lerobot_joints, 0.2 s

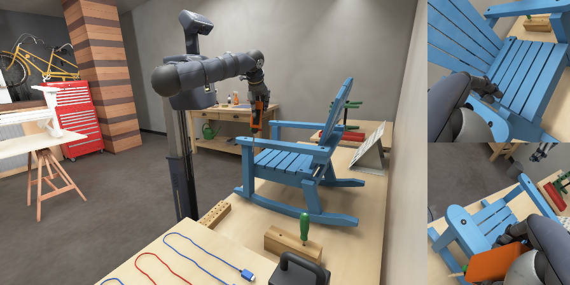R joints 79 66 -73 118 112 -73 -47, 413 -200 506, 4 -5 -100, -10 99 -6, 38, tips 14 17 125, 21 68 125, 4 71 126, -13 69 122, -28 66 109. L joints 12 109 -26 139 100 -31 -11, 352 274 473, 0 0 -100, -67 74 0, 73, tips 15 -3 125, 23 -90 126, 6 -91 125, -10 -40 66, -22 -40 59. Torso joints 886. Base. Camera 593 -1061 664, -38 87 -30, 92 38 -7
{"right_j1.pos": 79.1, "right_j2.pos": 65.8, "right_j3.pos": -73.0, "right_j4.pos": 117.7, "right_j5.pos": 112.0, "right_j6.pos": -73.0, "right_j7.pos": -47.3, "right_grip.pos": 39, "right_thumb_x.pos": 14.3, "right_thumb_y.pos": 17.0, "right_thumb_z.pos": 124.6, "right_index_x.pos": 20.9, "right_index_y.pos": 68.2, "right_index_z.pos": 125.4, "right_middle_x.pos": 3.7, "right_middle_y.pos": 71.2, "right_middle_z.pos": 125.7, "right_ring_x.pos": -12.9, "right_ring_y.pos": 69.0, "right_ring_z.pos": 122.0, "right_little_x.pos": -28.0, "right_little_y.pos": 66.1, "right_little_z.pos": 109.3, "left_j1.pos": 12.2, "left_j2.pos": 109.1, "left_j3.pos": -26.2, "left_j4.pos": 139.0, "left_j5.pos": 99.8, "left_j6.pos": -30.8, "left_j7.pos": -10.8, "left_grip.pos": 76, "left_thumb_x.pos": 14.8, "left_thumb_y.pos": -2.9, "left_thumb_z.pos": 124.8, "left_index_x.pos": 23.3, "left_index_y.pos": -90.5, "left_index_z.pos": 125.6, "left_middle_x.pos": 6.0, "left_middle_y.pos": -91.2, "left_middle_z.pos": 125.4, "left_ring_x.pos": -10.0, "left_ring_y.pos": -40.5, "left_ring_z.pos": 66.3, "left_little_x.pos": -21.7, "left_little_y.pos": -39.6, "left_little_z.pos": 59.3, "t1.pos": 885.6, "forward.pos": 0.0, "left.pos": 0.0, "turn_left.pos": 0.0}

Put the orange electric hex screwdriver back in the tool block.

{"right_j1.pos": 77.1, "right_j2.pos": 68.7, "right_j3.pos": -74.0, "right_j4.pos": 118.6, "right_j5.pos": 106.7, "right_j6.pos": -67.8, "right_j7.pos": -41.4, "right_grip.pos": 23, "right_thumb_x.pos": 12.3, "right_thumb_y.pos": 46.1, "right_thumb_z.pos": 117.6, "right_index_x.pos": 19.8, "right_index_y.pos": 57.3, "right_index_z.pos": 122.4, "right_middle_x.pos": 4.2, "right_middle_y.pos": 61.3, "right_middle_z.pos": 122.1, "right_ring_x.pos": -12.1, "right_ring_y.pos": 62.7, "right_ring_z.pos": 120.4, "right_little_x.pos": -27.9, "right_little_y.pos": 66.0, "right_little_z.pos": 109.3, "left_j1.pos": 12.3, "left_j2.pos": 109.2, "left_j3.pos": -26.3, "left_j4.pos": 139.1, "left_j5.pos": 99.8, "left_j6.pos": -30.7, "left_j7.pos": -10.9, "left_grip.pos": 76, "left_thumb_x.pos": 14.9, "left_thumb_y.pos": -2.1, "left_thumb_z.pos": 124.8, "left_index_x.pos": 23.3, "left_index_y.pos": -90.3, "left_index_z.pos": 125.6, "left_middle_x.pos": 5.9, "left_middle_y.pos": -91.0, "left_middle_z.pos": 125.4, "left_ring_x.pos": -10.0, "left_ring_y.pos": -40.7, "left_ring_z.pos": 66.0, "left_little_x.pos": -21.4, "left_little_y.pos": -39.5, "left_little_z.pos": 59.0, "t1.pos": 885.8, "forward.pos": 0.0, "left.pos": 0.0, "turn_left.pos": 0.0}
